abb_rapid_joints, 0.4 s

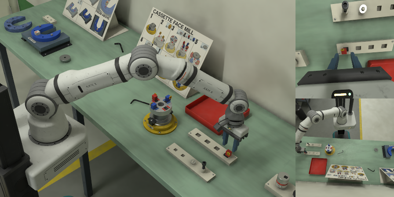R joints 53 60 61 0 58 -43, 485 -560 76, 0 -1 -100, 17 99 -1, 38. Torso joints 539. Camera -615 -1025 1255, 60 48 -64, 63 -78 1
MoveAbsJ [52.7,59.8,61.3,-0.3,58.4,-42.9], vmax, fine, tool0;
g_MoveTo 37.8;
Set_torso [539.4];

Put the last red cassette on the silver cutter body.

MoveAbsJ [52.7,61.1,61.0,-0.3,57.4,-42.7], vmax, fine, tool0;
